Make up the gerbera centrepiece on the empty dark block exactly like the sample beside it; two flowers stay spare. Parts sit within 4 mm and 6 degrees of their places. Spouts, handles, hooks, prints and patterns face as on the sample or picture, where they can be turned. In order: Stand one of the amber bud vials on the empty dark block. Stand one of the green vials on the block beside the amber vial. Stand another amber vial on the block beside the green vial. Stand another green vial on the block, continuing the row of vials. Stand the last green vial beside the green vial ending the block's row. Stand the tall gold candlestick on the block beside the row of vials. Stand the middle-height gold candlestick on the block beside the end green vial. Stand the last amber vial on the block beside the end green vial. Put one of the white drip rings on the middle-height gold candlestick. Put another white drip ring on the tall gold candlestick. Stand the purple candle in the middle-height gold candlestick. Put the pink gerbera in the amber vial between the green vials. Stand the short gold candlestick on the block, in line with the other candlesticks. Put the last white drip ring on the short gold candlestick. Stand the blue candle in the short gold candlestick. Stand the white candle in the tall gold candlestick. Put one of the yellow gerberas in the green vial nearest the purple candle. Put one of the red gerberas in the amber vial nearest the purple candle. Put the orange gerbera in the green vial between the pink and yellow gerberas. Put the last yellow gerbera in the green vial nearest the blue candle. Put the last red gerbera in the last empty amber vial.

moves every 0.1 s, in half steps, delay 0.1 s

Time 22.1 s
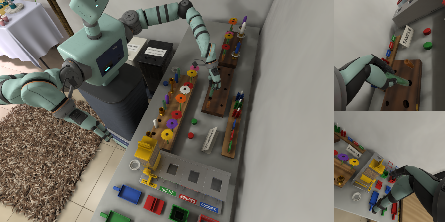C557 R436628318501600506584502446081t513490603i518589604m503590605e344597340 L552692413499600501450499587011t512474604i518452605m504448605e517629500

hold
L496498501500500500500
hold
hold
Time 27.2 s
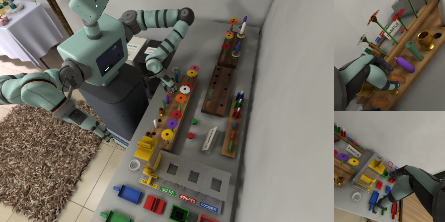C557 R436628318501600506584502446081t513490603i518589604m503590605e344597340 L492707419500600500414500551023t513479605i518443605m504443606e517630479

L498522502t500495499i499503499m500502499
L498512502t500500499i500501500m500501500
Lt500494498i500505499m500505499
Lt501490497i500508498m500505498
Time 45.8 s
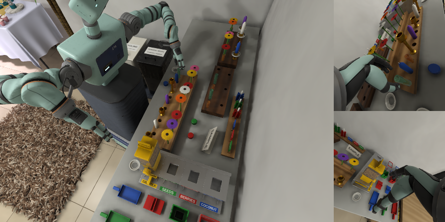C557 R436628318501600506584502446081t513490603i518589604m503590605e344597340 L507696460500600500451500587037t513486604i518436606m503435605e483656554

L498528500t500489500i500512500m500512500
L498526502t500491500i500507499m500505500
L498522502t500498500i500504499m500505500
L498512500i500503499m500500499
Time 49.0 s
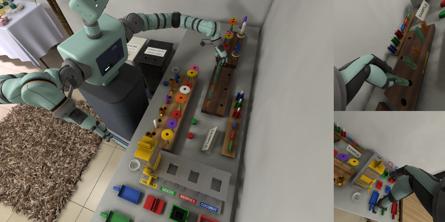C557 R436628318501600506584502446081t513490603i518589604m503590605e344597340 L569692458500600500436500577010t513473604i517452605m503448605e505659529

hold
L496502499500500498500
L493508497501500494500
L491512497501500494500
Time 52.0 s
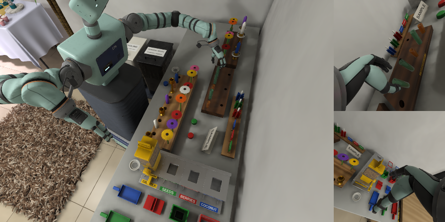C557 R436628318501600506584502446081t513490603i518589604m503590605e344597340 L561688454505600501438502578048t513491604i518430605m504430605e504655532

L414452471498506502500
L410458468498506502500e503482504
L409464466499506504500
L407468466499506504500
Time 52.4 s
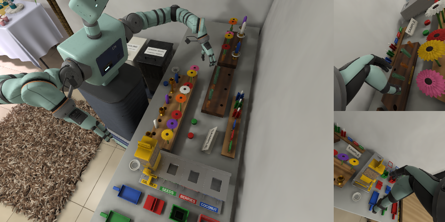C557 R436628318501600506584502446081t513490603i518589604m503590605e344597340 L543678448504600501441502581049t513492604i518430605m504429605e504650534

L407468466501506504500
L406472469501508504500
L405478467498508502500
L403484465499508504500
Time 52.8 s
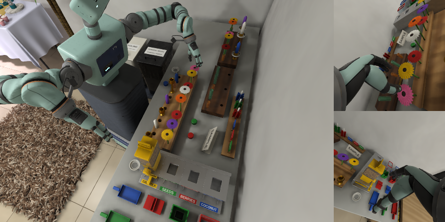C557 R436628318501600506584502446081t513490603i518589604m503590605e344597340 L523672440503600501445501583049t513492604i518430605m504429605e507645531

L404492467499508504500
L407510466499506504500e523514452
L416524469500506502500e524528446
L440534479e514538459
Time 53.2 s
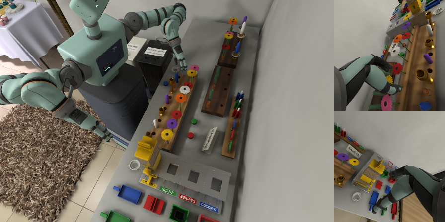C557 R436628318501600506584502446081t513490603i518589604m503590605e344597340 L501674432501600500449500586049t513492604i518430605m504429605e512647521

L463542486500504502500e498598460
L479540493e470662450
L490536500498500502500e460640464
L496524503e469572487
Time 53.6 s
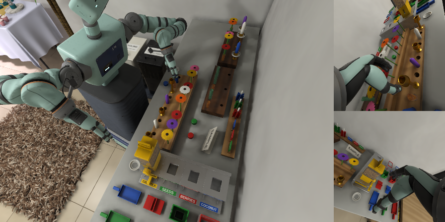C557 R436628318501600506584502446081t513490603i518589604m503590605e344597340 L495682430500600500451500587049t513492604i518430605m504429605e507672512

L496510503
L498500502
hold
hold
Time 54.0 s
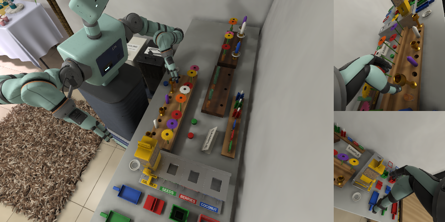C557 R436628318501600506584502446081t513490603i518589604m503590605e344597340 L495684430500600500451500587049t513492604i518430605m504429605e506676512

hold
L500508500t500497500i500502500m500502500
L498520500500500498500t500491500i500508500m500508500
L498526502t500487500i500512500m500512500
L498526502t500488500i500512500m500512500
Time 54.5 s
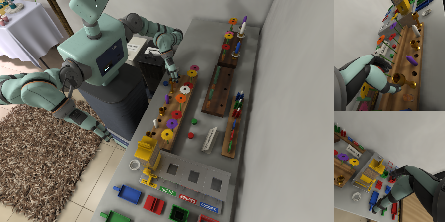C557 R436628318501600506584502446081t513490603i518589604m503590605e344597340 L495688430500600500451500587040t513487604i518434605m504434606e503679513

L500522500t500490500i500511500m500512500
L500520502t500497500i500505500m500506500e482526501
L498512502i499501499m500501499
Lt501491497i499503498m500502498
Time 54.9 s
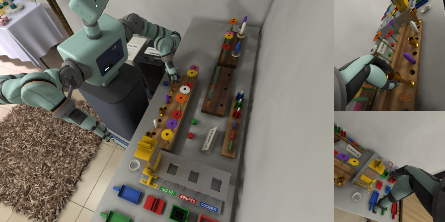C557 R436628318501600506584502446081t513490603i518589604m503590605e344597340 L495693430500600500451500587023t513480605i518445606m504444606e500684513

Lt501485496i499507498m500503498
L500498502t501484495i500509498m500505498
Li500510498m500507498
L498496502
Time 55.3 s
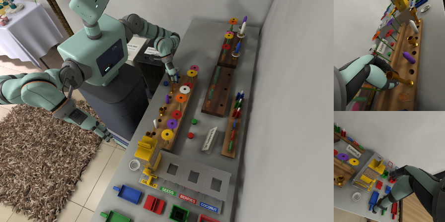C557 R436628318501600506584502446081t513490603i518589604m503590605e344597340 L495693430500600500451500587021t513478604i518444605m503443605e500684514

L498482502i499510497
L498466502
L498448500
L498432500e540442481
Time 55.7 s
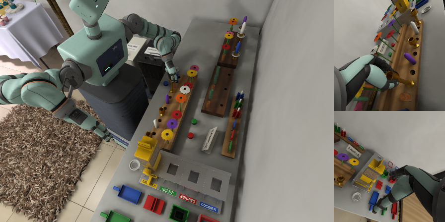C557 R436628318501600506584502446081t513490603i518589604m503590605e344597340 L495687430501600500451500587021t513478604i518445605m503444605e504678512

L500412502e545422481
L504396501e548400482
L514390502500496500500e539394488
L529392501500492500500e527404492
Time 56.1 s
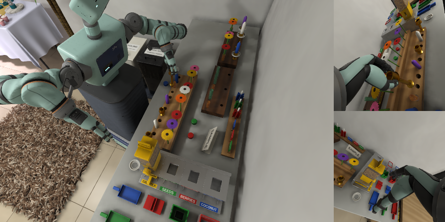C557 R436628318501600506584502446081t513490603i518589604m503590605e344597340 L496669429501600500450500587021t513478604i518445605m503444605e514657509

L549404502500488500500e516424497
L569422501500482500500e510448498
L587444500500478500500
L599466500498476500500
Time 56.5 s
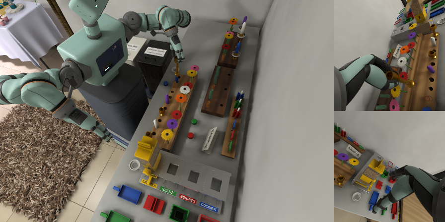C557 R436628318501600506584502446081t513490603i518589604m503590605e344597340 L512649429500600501439500579021t513478604i518445605m503444605e516644508

L606486501498474498500
L608502503500474498500e501524484
L606514501500474498500e502534475
L605522499500472498500e501536471
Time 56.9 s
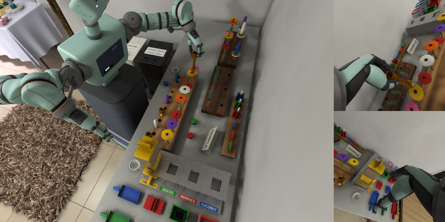C557 R436628318501600506584502446081t513490603i518589604m503590605e344597340 L535649429499600500425500566021t513478604i518445605m503444605e516648506

L605528499502474498500e499534468
L602534502501474496500e499532466
L598542503499474496500
L595548501500476498500t500485496
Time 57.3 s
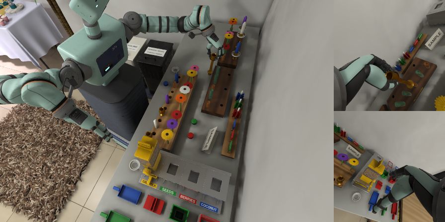C557 R436628318501600506584502446081t513490603i518589604m503590605e344597340 L558656429499600500414499551021t513478604i518445605m503444605e516653499

L589558500502478498500
L579568501501480496500
L559572501499484496500
L537570502499490496500
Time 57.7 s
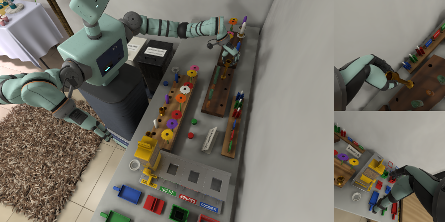C557 R436628318501600506584502446081t513490603i518589604m503590605e344597340 L575670429499600500407499537021t512478604i518445605m503444605e516658493

L519556503
L506542501500498498500
L500520500
hold
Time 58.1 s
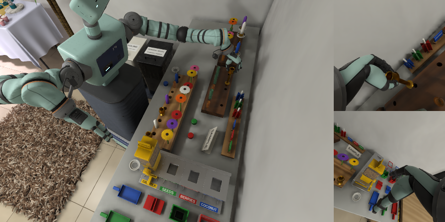C557 R436628318501600506584502446081t513490603i518589604m503590605e344597340 L578680429500600500406500535021t512478604i518445605m503444605e514662493

L496498503
hold
L498498500
L496506499501500496500
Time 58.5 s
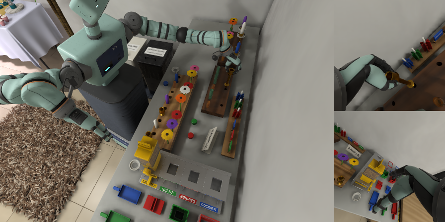C557 R436628318501600506584502446081t513490603i518589604m503590605e344597340 L578680429500600500406500535021t512478604i518445605m503444605e514663493

L493516497503500495500
L496520499
L498522500500500498500
L498524500
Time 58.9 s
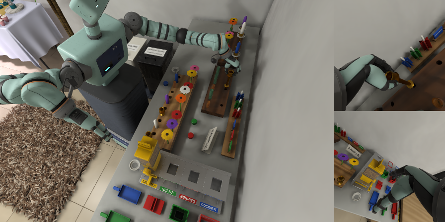C557 R436628318501600506584502446081t513490603i518589604m503590605e344597340 L578685428503600501406502535021t512478604i518445605m503444605e513665493

L496522501
L498520502
L498518502
hold
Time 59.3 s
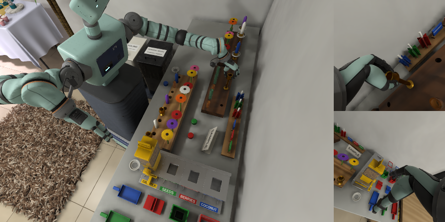C557 R436628318501600506584502446081t513490603i518589604m503590605e344597340 L578690428503600501406502535021t512478604i518445605m503444605e512668494

L498500502
L498498502
hold
Lt501488497i500507498m500505498
Lt500496499i500502499m500502499
L498496502t500501500i500499500m500499500
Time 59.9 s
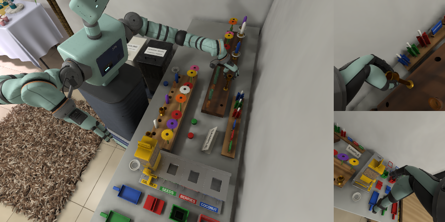C557 R436628318501600506584502446081t513490603i518589604m503590605e344597340 L578691428503600501406502535025t512480604i518444605m503442605e512668494

Lt500501500i500499500m500499500
Lt500502500i500498500m500498500
Lt500502500i500498500m500497500
L498494502t500506500i500494500m500494500
L498482502t501510500i500488500m500490500
L496466501t501510500i500488500m500490500
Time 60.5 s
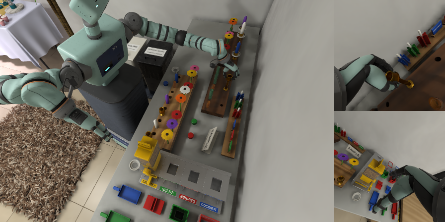C557 R436628318501600506584502446081t513490603i518589604m503590605e344597340 L578689428503600501406502535040t512487604i518435605m503434606e513667494

L491450495
L484438490500502500500
L464434475500506502500t500501500
L441438461500512502500
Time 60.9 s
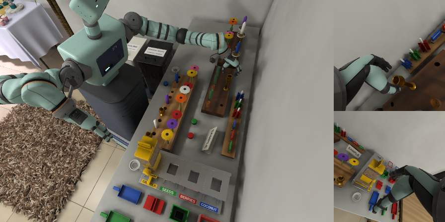C557 R436628318501600506584502446081t513490603i518589604m503590605e344597340 L574678425503600501407502537050t512492604i518430605m503429605e514663492

L427450451500514500500
L420464446500514500500
L416474443500514502500
L414482441500514502500
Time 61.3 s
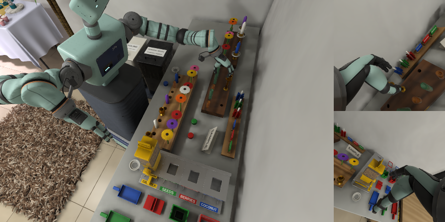C557 R436628318501600506584502446081t513490603i518589604m503590605e344597340 L557670413503600501412502547050t512492604i518429605m503429605e515662486

L416486443500516502500
L416490443500516502500
L415492441498516502500
L414496441498516502500
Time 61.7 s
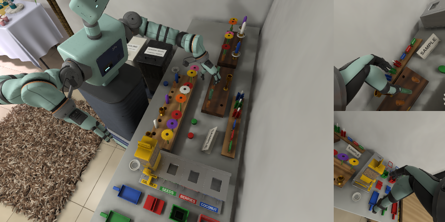C557 R436628318501600506584502446081t513490603i518589604m503590605e344597340 L538668400502600501418501557050t512492604i518429605m503429605e514661477

L414498443500514502500
L416500445500514502500
L416500443498516502500e481504444
L416500443498516502500e476506441
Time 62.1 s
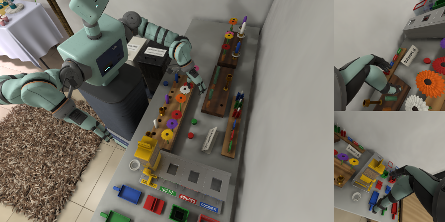C557 R436628318501600506584502446081t513490603i518589604m503590605e344597340 L517669384501600501426501567050t512492604i518429605m503429605e511661466

L416502443500514500500
L416506445500514500500
L416506445498516502500
L416508445498516502500
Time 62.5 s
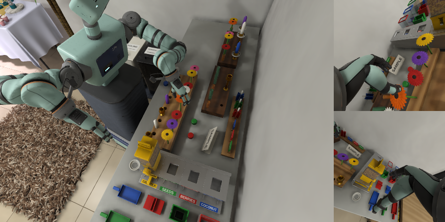C557 R436628318501600506584502446081t513490603i518589604m503590605e344597340 L499670371501600501434500575050t512492604i518429605m503429605e505661453

L416512445498514502500
L416514445498514502500e470482452
L416518445498516500500e479464457
L418524446500516500500e471476456
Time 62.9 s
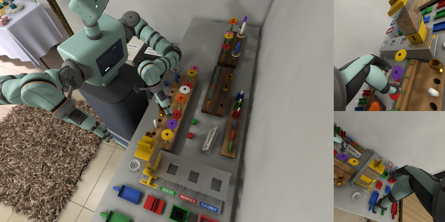C557 R436628318501600506584502446081t513490603i518589604m503590605e344597340 L480675358501600501443500582050t512492604i518429605m503429605e498656442

L425534449498514502500e457500456
L430542453498512502500e453514461
L443548463498510500500
L462552476498508500500
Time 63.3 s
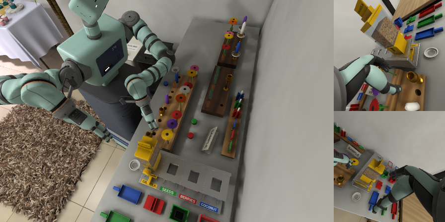C557 R436628318501600506584502446081t513490603i518589604m503590605e344597340 L467684349500600501449499586050t512492604i518429605m503429605e489658434

L480544489
L494534499
L498516502
hold
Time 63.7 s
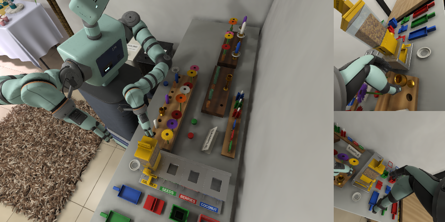C557 R436628318501600506584502446081t513490603i518589604m503590605e344597340 L465692347500600500451500587050t512492604i518429605m503429605e486662433

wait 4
L501496504
hold
hold
L497508505t500496500i500503500m501503500
L497520505t500490500i500509500m501509500
